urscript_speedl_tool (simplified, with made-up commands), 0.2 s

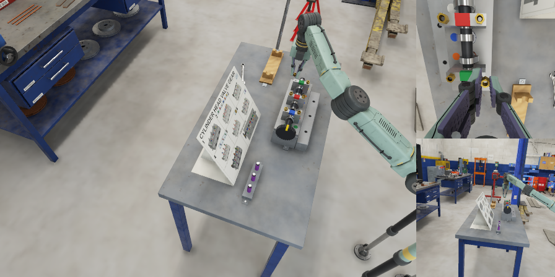R 371 897 1045, -1 100 0, -93 -1 37, 11. Base. Camera 1107, -2 80 60, 100 3 0

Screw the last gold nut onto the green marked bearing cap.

speedl(in_tool([-0.023, -0.037, 0.062, 0.00, -0.01, -0.32]), a=5)
rq_move(241)
set_base([0.000, 0.000, 0.00])
